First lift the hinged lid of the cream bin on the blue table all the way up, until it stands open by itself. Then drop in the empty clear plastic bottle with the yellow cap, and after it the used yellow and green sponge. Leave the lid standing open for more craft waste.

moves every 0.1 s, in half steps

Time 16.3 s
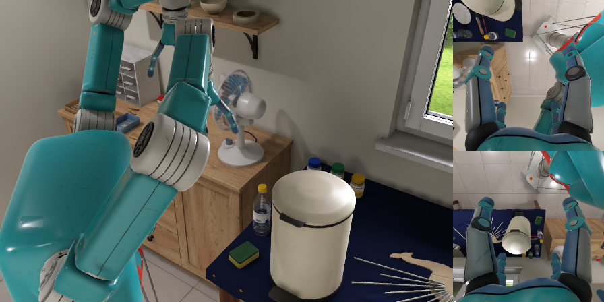C534 R483636465500600499484501599126t500427623i572500623m500572623r428500623e476601395 L468623519501600500516499401126t500573623i573500623m500427623r427500623e420600565

R498498500 L498498500
Le507504503
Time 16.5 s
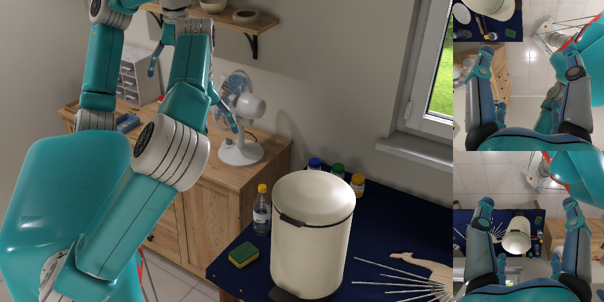C534 R482636465500600499484501599126t500427623i572500623m500572623r428500623e476601395 L468623519501600500516499401126t500573623i573500623m500427623r427500623e420600565

Le516510510
Le522514513
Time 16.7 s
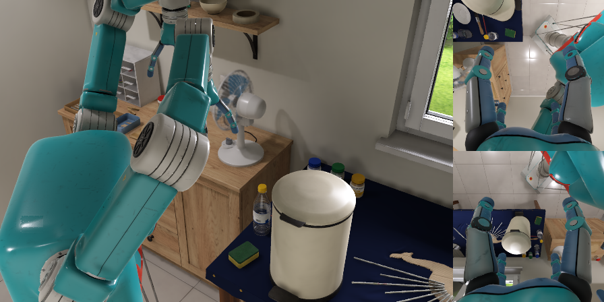C534 R482636465500600499484501599126t500427623i572500623m500572623r428500623e476601395 L468623519501600500516499401126t500573623i573500623m500427623r427500623e422601566

L500498500e524516513
Le524516511
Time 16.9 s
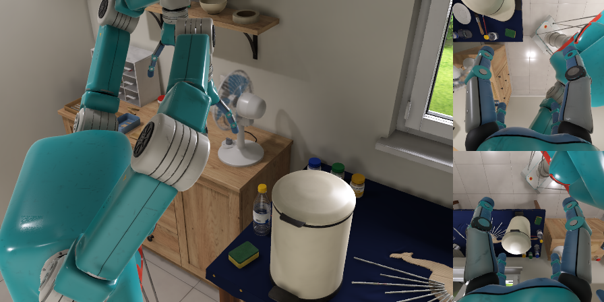C534 R483636465500600499484501599126t500427623i572500623m500572623r428500623e476601395 L468624519501600500516499401126t500573623i573500623m500427623r427500623e424603567

L510510501504502497500t500492500i491500500m500509500r509500500
L531530502509504491500t500488500i488500500m500512500r512500500
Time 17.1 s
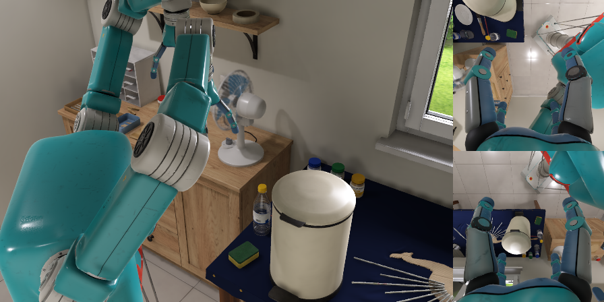C534 R482636465500600499484501599126t500427623i572500623m500572623r428500623e476601395 L470626519502600502515501401122t500568624i567500624m500433624r433500624e426604568

L549552503512506486500t500489500i489500500m500511500r511500500
L561566505514508482500t500491499i489500499m500511499r511500499
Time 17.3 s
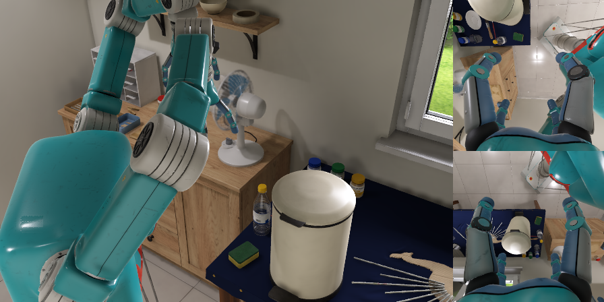C534 R482636465500600499484501599126t500427623i572500623m500572623r428500623e476601395 L477632520508599507513506401108t500560623i560500623m500440623r440500623e428605568

L568572506515508480500t500494500i489500500m500511500r511500500
L570572508517508479500t500495500i489500500m500511500r511500500
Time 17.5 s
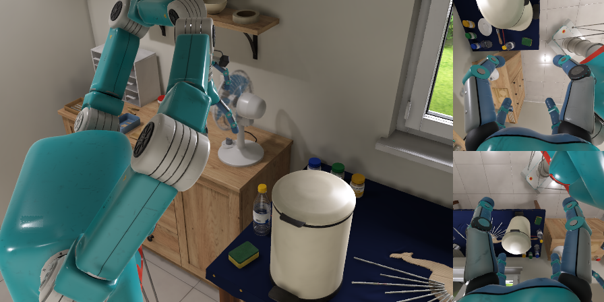C534 R483636465500600499484501599126t500427623i572500623m500572623r428500623e476601395 L485641521516598513510511401096t500556623i553500623m500447623r447500623e431607569

L570572506517508479500t500495500i488500500m500512500r512500500
L569574504517508479500t500493500i490500500m500510500r510500500
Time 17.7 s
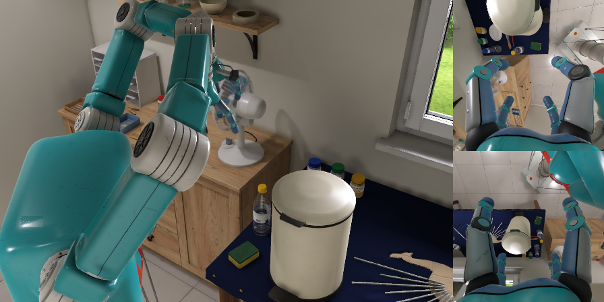C534 R482636465500600499484501599126t500427623i572500623m500572623r428500623e476601395 L493649522524595519508517402086t500553623i547500623m500453623r453500623e435608569

L567574504517508479500t500492500i495500500m500505500r505500500
L567574504517508479500t500491500i497500500m500503500r503500500
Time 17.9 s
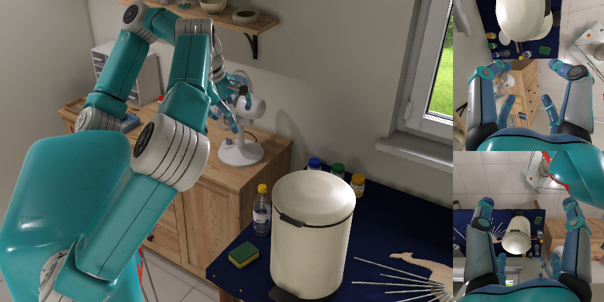C534 R483636465500600499484501599126t500427623i572500623m500572623r428500623e476601395 L501657523531592524507523403078t500548623i544500623m500456623r457500623e440610568

L567574502517508479500t500502500i498500500m500502500r502500500
L566576498517508479500t500495500i485500498m500515498r515500498
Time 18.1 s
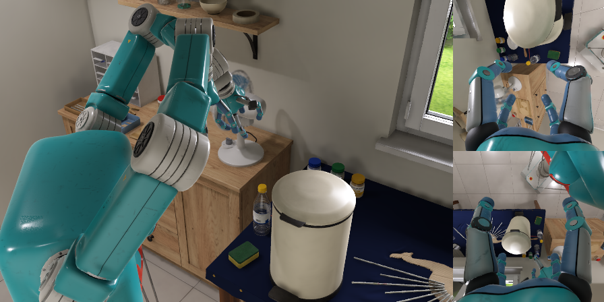C534 R483636465500600499484501599126t500427623i572500623m500572623r428500623e476601395 L509666523539587529506529405076t500547623i542500623m500458623r458500623e445612567

L564576493517508479500t500497500i499500500m500501500r501500500
L560578485517510479500t500495500
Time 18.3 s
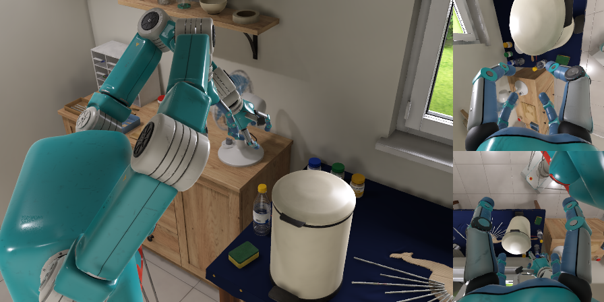C534 R483636465500600499484501599126t500427623i572500623m500572623r428500623e476601395 L516674523546582534506535407067t500544623i537500623m500463623r463500623e451614564

L555580474517510479500
L547580459517508479500
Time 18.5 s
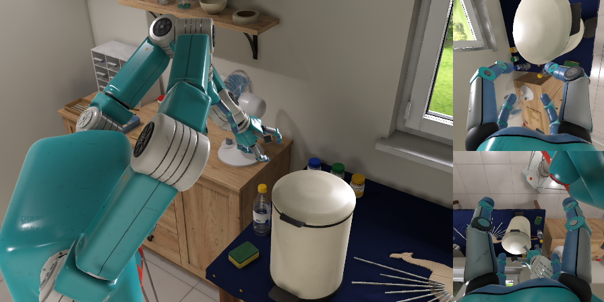C534 R483636465500600499484501599126t500427623i572500623m500572623r428500623e476601395 L523684519553576538505541409070t500542623i541500623m500459623r459500623e458617560

L535580448517508479500e572526425
L520580441517508479500
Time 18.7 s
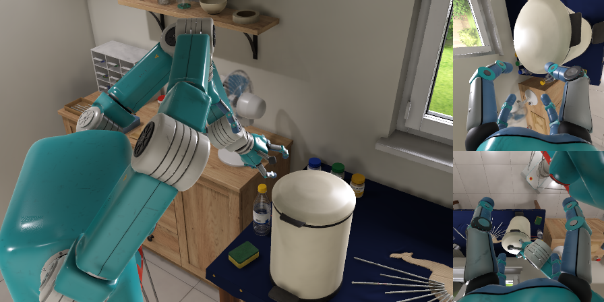C534 R483636465500600499484501599126t500427623i572500623m500572623r428500623e476601395 L527693513560569541506547412070t500542623i541500623m500459623r459500623e467620551

L503580439517508479500
L489582439517508479500
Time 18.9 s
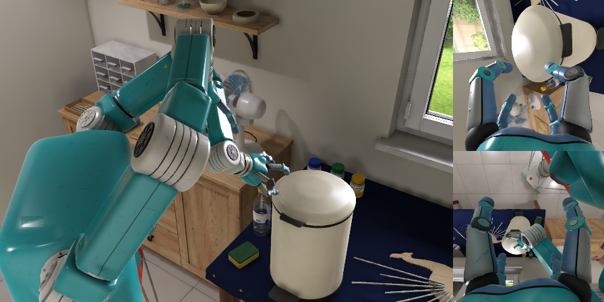C534 R483636465500600499484501599126t500427623i572500623m500572623r428500623e476601395 L527702507566561544508552415070t500542623i541500623m500459623r459500623e474624542

L481582438517510479500
L477582439517510479500e545566392
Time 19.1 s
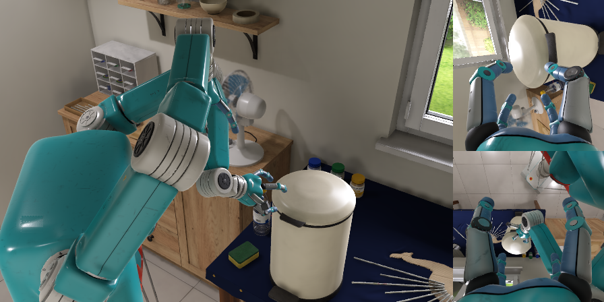C534 R483636465500600499484501599126t500427623i572500623m500572623r428500623e476601395 L525711500572553545509557419070t500542623i541500623m500459623r459500623e481631531

L483578438517508479500e531566382
L499572436515508482500e520574388
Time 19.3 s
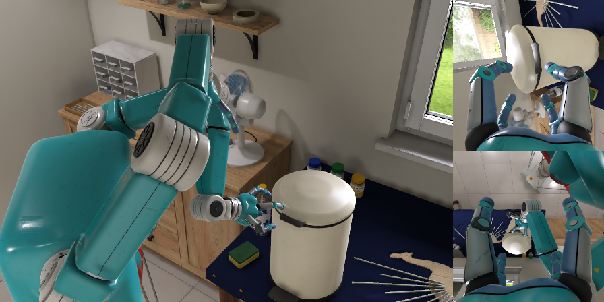C534 R483636465500600499484501599126t500427623i572500623m500572623r428500623e476601395 L524720493577544546511562422070t500542623i541500623m500459623r459500623e484639518

L512560444514506484500e512572413
L520542459510504486500e506560443
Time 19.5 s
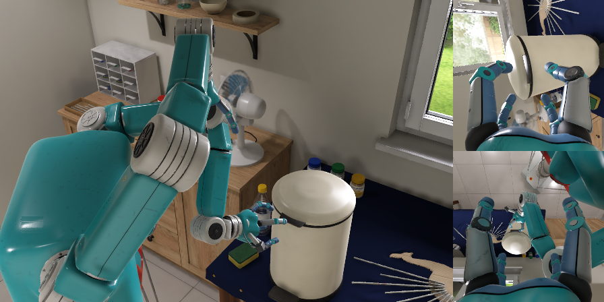C534 R483636465500600499484501599126t500427623i572500623m500572623r428500623e476601395 L526726487580537547513565425070t500542623i541500623m500459623r459500623e486647508

L519524475507504491500
L509508491
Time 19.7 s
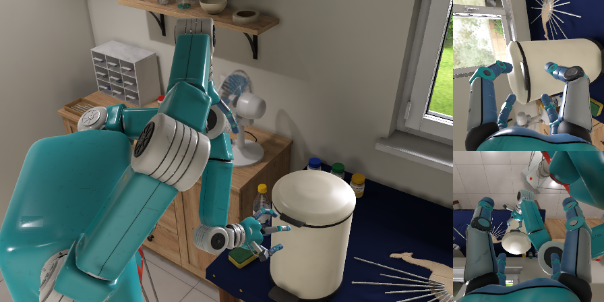C534 R483636465500600499484501599126t500427623i572500623m500572623r428500623e476601395 L528728485582534546514566427070t500542623i541500623m500459623r459500623e486652504

hold
hold
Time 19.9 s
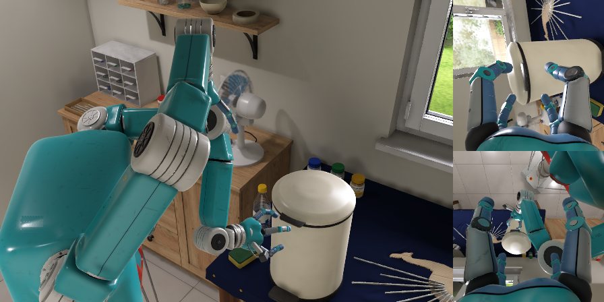C534 R483636465500600499484501599126t500427623i572500623m500572623r428500623e476601395 L529728485582534546514566427070t500542623i541500623m500459623r459500623e486652503

hold
hold
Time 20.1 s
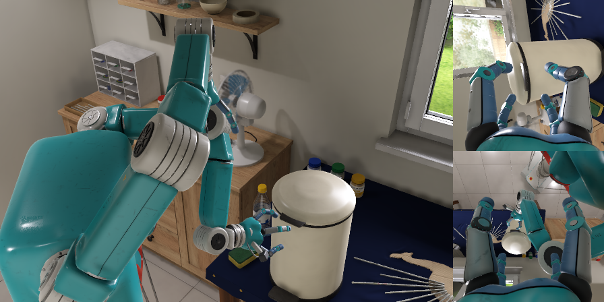C534 R483636465500600499484501599126t500427623i572500623m500572623r428500623e476601395 L529728485582534546514566426070t500542623i541500623m500459623r459500623e486652504

hold
L498496500
hold
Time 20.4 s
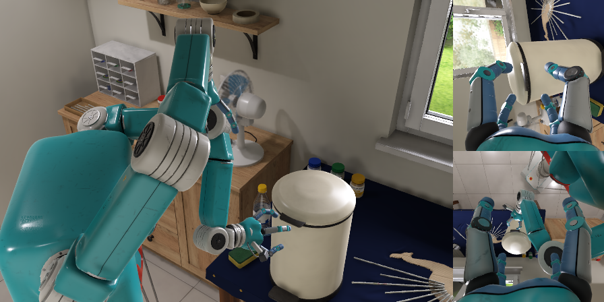C534 R483636465500600499484501599126t500427623i572500623m500572623r428500623e476601395 L529728485582534546514566426070t500542623i541500623m500459623r459500623e486652504

L498496500
L498496500
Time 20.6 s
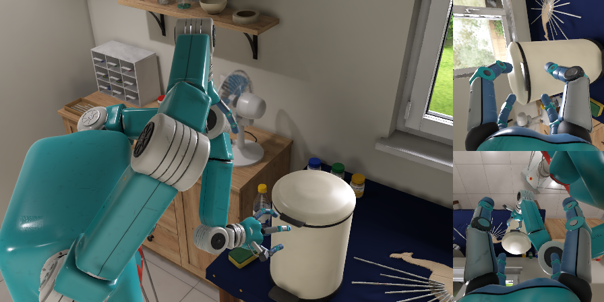C534 R483636465500600499484501599126t500427623i572500623m500572623r428500623e476601395 L529728485582534546514566426070t500542623i541500623m500459623r459500623e486652504

hold
L502498502
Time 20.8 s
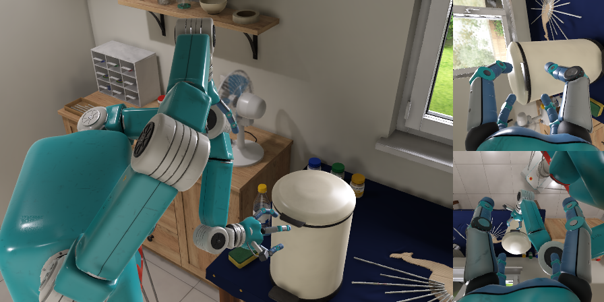C534 R483636465500600499484501599126t500427623i572500623m500572623r428500623e476601395 L529728485582534546514566426070t500542623i541500623m500459623r459500623e486652504

L522508511
L544516522
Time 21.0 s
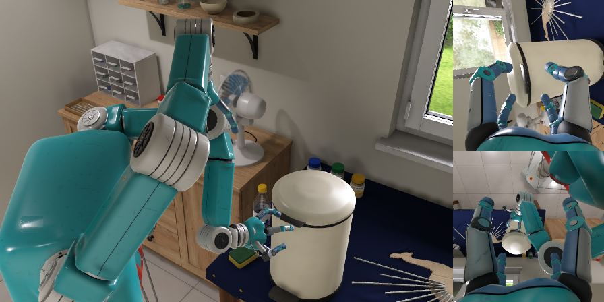C534 R482636465500600499484501599126t500427623i572500623m500572623r428500623e476601395 L532729487582534546514566427070t500542623i541500623m500459623r459500623e486652505

L553514529
L550508527
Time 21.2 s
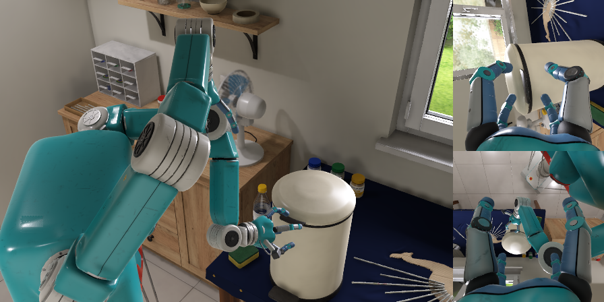C534 R483636465500600499484501599126t500427623i572500623m500572623r428500623e476601395 L538731490582534546514566427070t500542623i541500623m500459623r459500623e487654507

L539488521
L526468514
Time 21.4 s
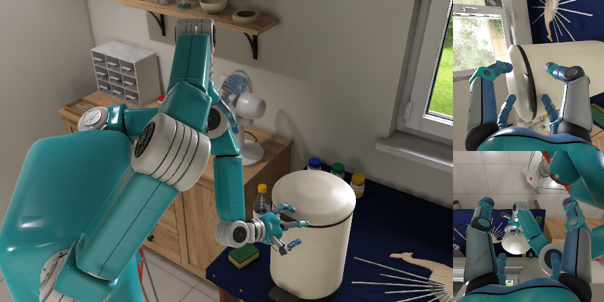C534 R483636465500600499484501599126t500427623i572500623m500572623r428500623e476601395 L542729492582534546514566427070t500542623i541500623m500459623r459500623e487654509

L513452508500502502500
L505438503499502504500
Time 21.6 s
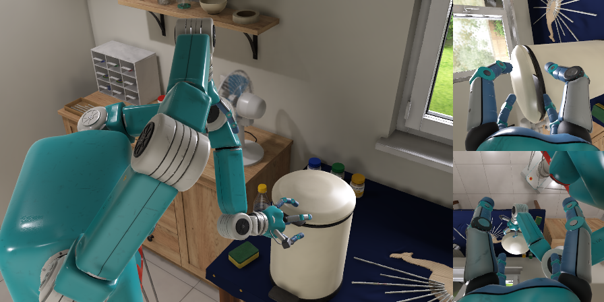C534 R483636465500600499484501599126t500427623i572500623m500572623r428500623e476601395 L543724493582535546513566426070t500542623i541500623m500459623r458500623e487650511

L505420505497502507500
L508408511497504507500
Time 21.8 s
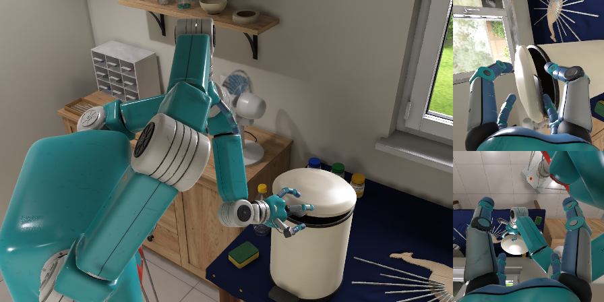C534 R483636465500600499484501599126t500427623i572500623m500572623r428500623e476601395 L544715493581538544510566425070t500542623i541500623m500459623r457500623e485642514

L513398520497504507500
L518394528497504508500r502500500
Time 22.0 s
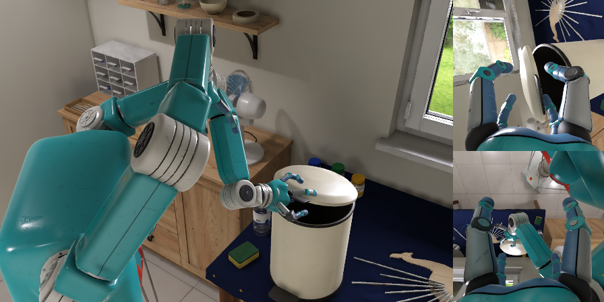C534 R483636465500600499484501599126t500427623i572500623m500572623r428500623e476601395 L546704496581541542507565424070t500542623i541500623m500459623r457500623e482633519

L525396535497506508500r503500500
L532400542497506508500
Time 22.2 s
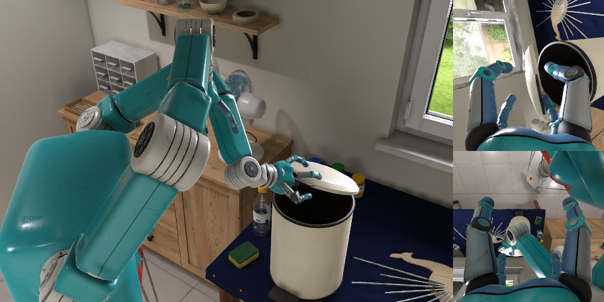C534 R483636465500600499484501599126t500427623i572500623m500572623r428500623e476601395 L549693500581544540503564423070t500542623i541500623m500459623r457500623e478626526

L537406549497504508500e462450556
L542412554495504509500r503500499e463462554
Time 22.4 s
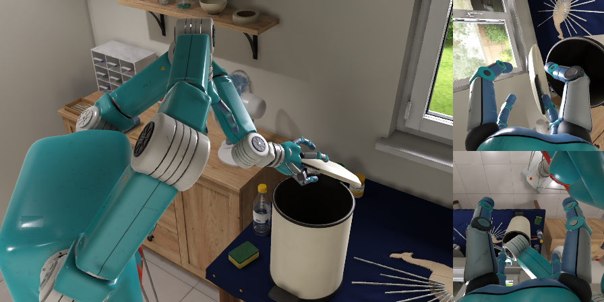C534 R482636465500600499484501599126t500427623i572500623m500572623r428500623e476601395 L554683506580547538500563422070t500542623i541500623m500459623r457500623e474620532

L545418560495504509500r504500499e469476553
L550426567497506507500e475488550
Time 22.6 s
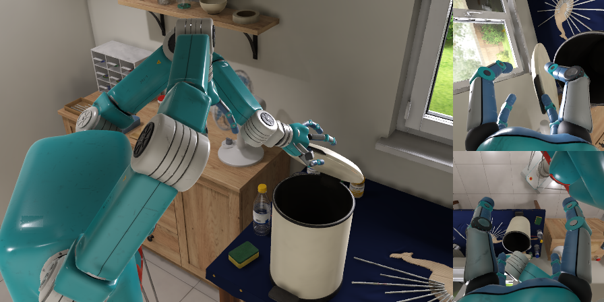C534 R483636465500600499484501599126t500427623i572500623m500572623r428500623e476601395 L559674513579550536496561421070t500542623i541500623m500459623r458500623e470617538

L555436573497506507500
L558444576497504508500
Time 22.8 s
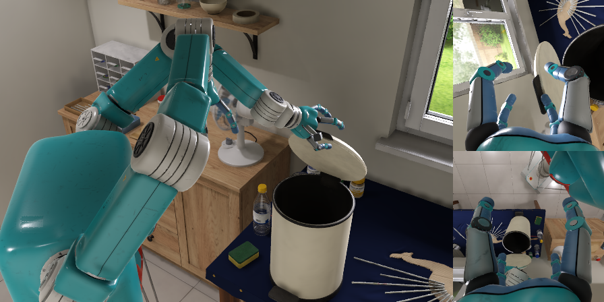C534 R482636465500600499484501599126t500427623i572500623m500572623r428500623e476601395 L565668521578553533493560420070t500542623i541500623m500459623r459500623e468617543

L560452580497506508500r502500500
L562462582497506508500
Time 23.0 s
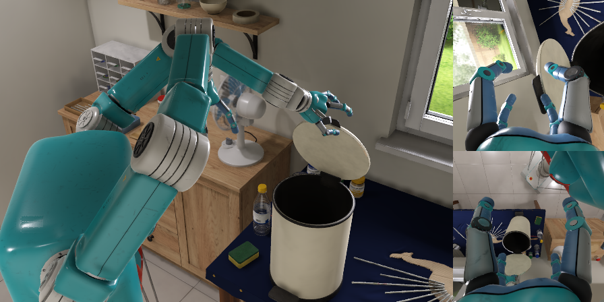C534 R483636465500600499484501599126t500427623i572500623m500572623r428500623e476601395 L572663530577556531490559420070t500542623i541500623m500459623r460500623e468619547

L558472578497504507500
L550484567499504504500
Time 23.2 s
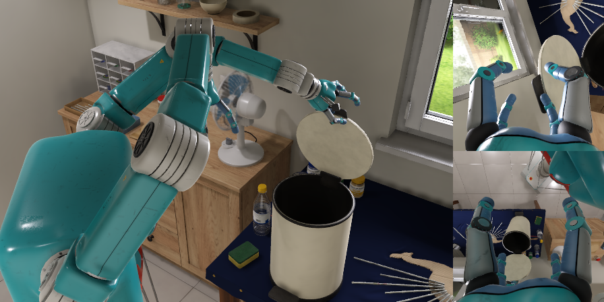C534 R483636465500600499484501599126t500427623i572500623m500572623r428500623e476601395 L578661539575559529487557419070t500542623i541500623m500459623r460500623e470622549

L540490551r500500501
L528494536
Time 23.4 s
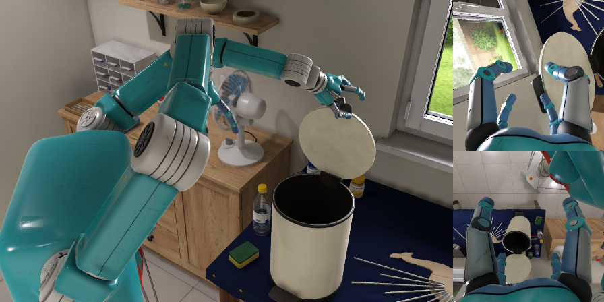C534 R483636465500600499484501599126t500427623i572500623m500572623r428500623e476601395 L582661544575559529486557419070t500542623i541500623m500459623r460500623e472626549

L520496529r499500501
L516498526r499500500
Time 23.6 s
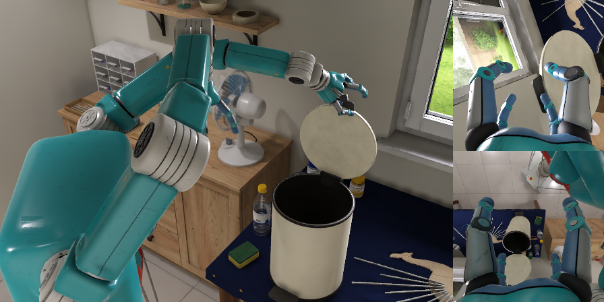C534 R483636465500600499484501599126t500427623i572500623m500572623r428500623e476601395 L584661547575559529486557419070t500542623i541500623m500459623r460500624e473628549

L510498515
hold
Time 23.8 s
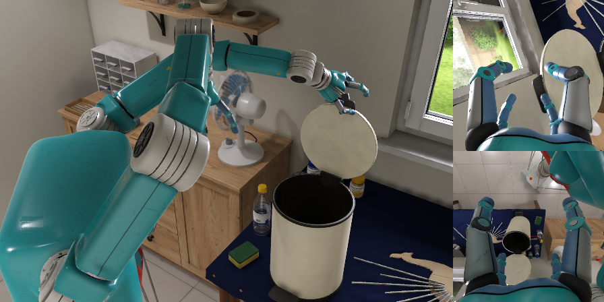C534 R482636465500600499484501599126t500427623i572500623m500572623r428500623e476601395 L585661548575559529486557419070t500542623i541500623m500459623r459500623e474630549

Lr499500500
hold
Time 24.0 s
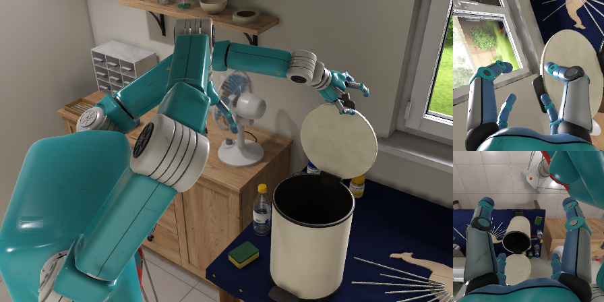C534 R482636465500600499484501599126t500427623i572500623m500572623r428500623e476601395 L585661548575559529486557419070t500542623i541500623m500459623r459500623e474630549

L496498501t500497500i498500500m500502500r502500500
L477502483501504506500t500495499i493500499m500507499r507500499
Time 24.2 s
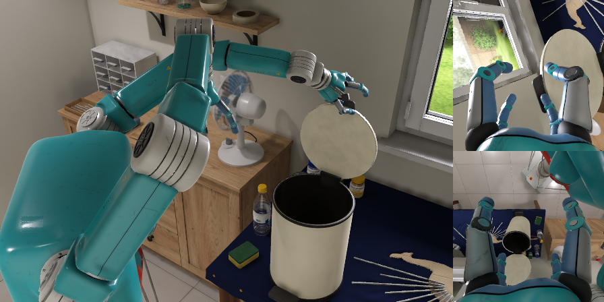C534 R483636465500600499484501599126t500427623i572500623m500572623r428500623e476601395 L585661548575559529486557419068t500541623i541500623m500459623r460500623e474629549

L456508462502508512500t500489498i484500497m500516497r516500497
L432520461501510518500t500499500i499500500m500501500r500500501
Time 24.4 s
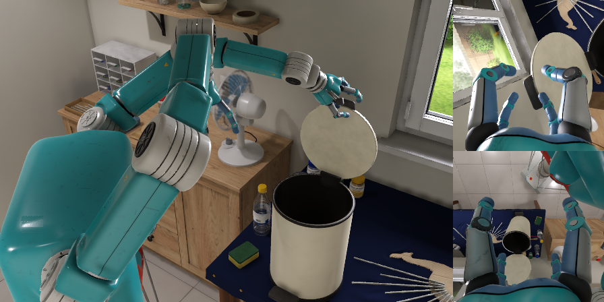C534 R483636465500600499484501599126t500427623i572500623m500572623r428500623e476601395 L579663543573563526480557420053t500535622i532500622m500468622r468500622e472627550

L417538474501510520500t500503501i505500501m500495501r495500501
L416552492501512520500e462480542
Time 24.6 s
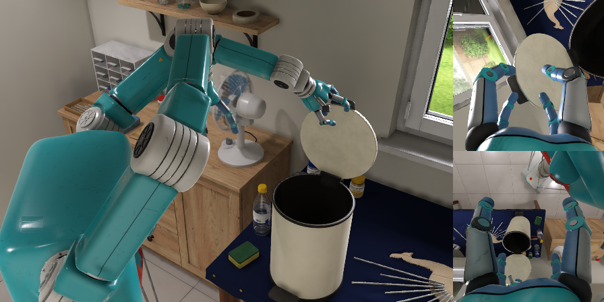C534 R482636465500600499484501599126t500427623i572500623m500572623r428500623e476601395 L570668540569569524472555421062t500538623i537500623m500463623r463500623e468624555

L421562510499512522500t500502500
L426566519499512522500i501500500m500499500
